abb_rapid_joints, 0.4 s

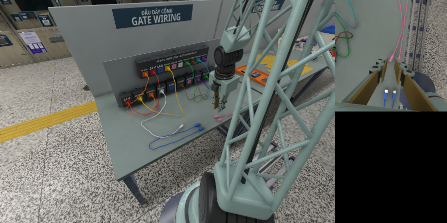R joints 40 18 136 -27 21 74, 409 -386 98, 0 -21 -98, -100 -1 0, 23. Torso joints 18. Base. Head -29 44. Camera 52 171 630, 62 -35 -70, -48 -88 0
MoveAbsJ [39.8,18.0,135.6,-26.8,20.7,74.3], vmax, fine, tool0;
g_MoveTo 23.5;
Set_torso [17.7];
Set_base [0.0,0.0,0.0];
Set_head [-28.9,44.5];

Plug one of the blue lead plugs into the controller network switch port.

MoveAbsJ [39.9,18.0,135.6,-26.8,20.7,74.2], vmax, fine, tool0;
Set_base [-2.6,97.7,-0.3];
